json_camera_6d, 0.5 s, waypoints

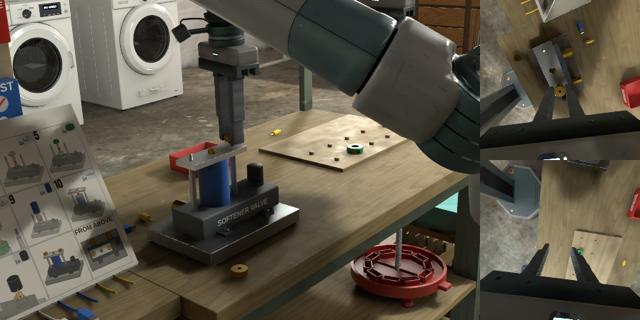R 300 -189 1432, 4 94 33, -73 -19 65, 56. L -15 -46 1229, 5 95 32, -55 -24 80, 27. Base. Camera 538, -4 -94 -32
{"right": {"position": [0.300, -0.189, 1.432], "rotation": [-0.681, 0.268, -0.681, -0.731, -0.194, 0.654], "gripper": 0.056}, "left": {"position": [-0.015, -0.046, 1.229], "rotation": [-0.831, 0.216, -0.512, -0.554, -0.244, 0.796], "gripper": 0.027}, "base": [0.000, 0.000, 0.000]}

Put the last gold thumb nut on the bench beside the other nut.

{"right": {"position": [0.300, -0.189, 1.432], "rotation": [-0.681, 0.269, -0.681, -0.731, -0.195, 0.654], "gripper": 0.056}, "left": {"position": [-0.012, -0.070, 1.208], "rotation": [-0.931, 0.157, -0.331, -0.363, -0.284, 0.887], "gripper": 0.000}, "base": [0.000, 0.000, 0.000]}
